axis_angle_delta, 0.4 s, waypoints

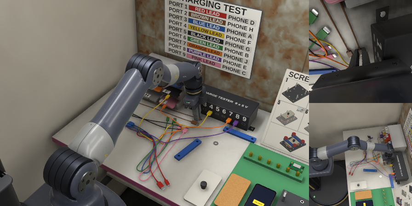R 703 -49 13, 1 -18 -98, 100 5 0, 11. Base. Camera -325 -537 980, 65 44 -62, 55 -83 -2

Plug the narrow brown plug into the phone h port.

position: -2.3 -0.9 4.4; rotation: -0.03 0.04 1.00 2.3; gripper: 0.0
base: 0.0 0.0 0.0
